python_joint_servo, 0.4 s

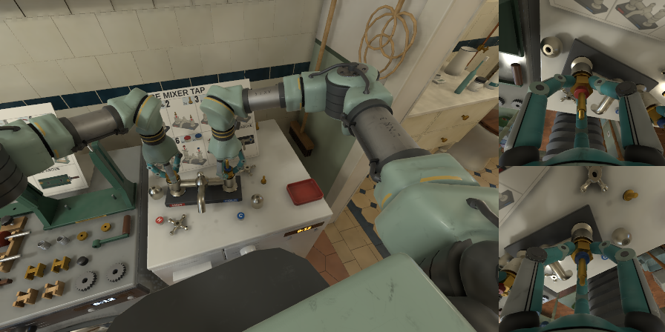R joints 90 28 -102 92 -119 93 18, 526 -130 969, 0 0 -100, -95 -32 0, 25, tips 0 -20 146, 17 12 146, -18 11 147. L joints 88 11 -101 70 -116 94 -21, 578 42 969, 0 0 -100, 63 -78 0, 24, tips 0 20 147, 18 -10 146, -18 -11 147. Torso joints 452. Base. Head -22 49. Camera 101 -30 1485, 61 -25 -75, -38 -93 0
right.servo_j([1.563, 0.486, -1.785, 1.611, -2.073, 1.618, 0.323])
right.gripper.move(0.025)
right.move_thumb(0.000, -0.020, 0.146)
right.move_index(0.017, 0.012, 0.146)
right.move_middle(-0.018, 0.011, 0.147)
left.servo_j([1.543, 0.197, -1.765, 1.219, -2.022, 1.642, -0.364])
left.gripper.move(0.024)
left.move_thumb(0.000, 0.020, 0.147)
left.move_index(0.018, -0.010, 0.146)
left.move_middle(-0.018, -0.011, 0.147)
torso.move(0.452)
base.move(0.000, 0.000, 0.000)
head.move(-0.387, 0.850)

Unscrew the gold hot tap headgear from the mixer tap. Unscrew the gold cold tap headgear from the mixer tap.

right.servo_j([1.641, 0.466, -1.908, 1.610, -1.960, 1.504, -0.711])
right.gripper.move(0.010)
right.move_thumb(0.000, -0.005, 0.139)
right.move_index(-0.001, -0.001, 0.135)
right.move_middle(0.002, 0.000, 0.136)
left.servo_j([1.493, 0.203, -1.666, 1.220, -2.143, 1.735, 0.683])
left.gripper.move(0.010)
left.move_thumb(0.000, 0.003, 0.139)
left.move_index(-0.002, 0.000, 0.136)
left.move_middle(0.001, 0.003, 0.136)
head.move(-0.386, 0.849)
